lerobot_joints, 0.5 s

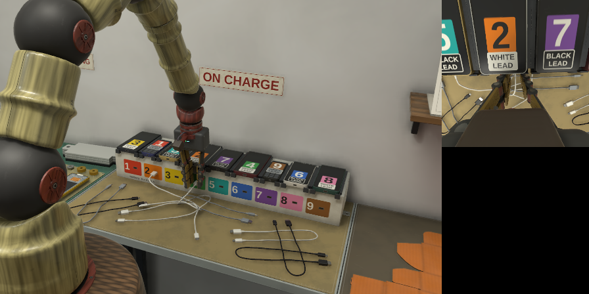R joints 8 29 29 87 0 28 0, 656 -86 66, 12 -2 -99, -14 -99 0, 23. Torso joints 268. Base. Camera -448 -409 682, 89 20 -40, 23 -97 3
{"j1.pos": 7.9, "j2.pos": 28.9, "j3.pos": 28.8, "j4.pos": 86.9, "j5.pos": -0.2, "j6.pos": 28.2, "j7.pos": 0.2, "grip.pos": 17, "t1.pos": 267.9, "forward.pos": 0.0, "left.pos": 0.0, "turn_left.pos": 0.0}

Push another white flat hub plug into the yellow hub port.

{"j1.pos": 6.7, "j2.pos": 23.0, "j3.pos": 29.9, "j4.pos": 92.4, "j5.pos": 3.6, "j6.pos": 27.7, "j7.pos": -18.0, "grip.pos": 17, "t1.pos": 267.9, "forward.pos": 0.0, "left.pos": 0.0, "turn_left.pos": 0.0}
